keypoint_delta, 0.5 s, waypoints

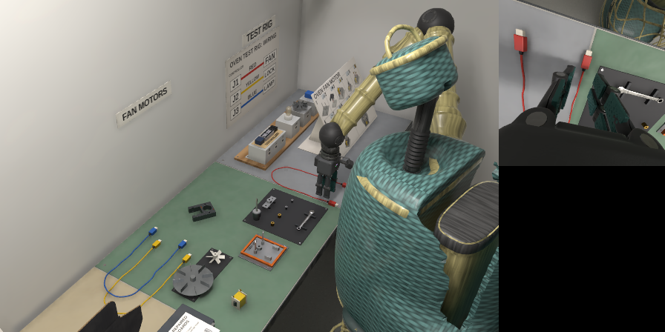R 285 1214 1527, 0 100 0, -54 0 -84, 34. Base. Camera 1276, 0 59 81, 100 -1 0

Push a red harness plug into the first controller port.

R510542493500499500501499499 B500500500
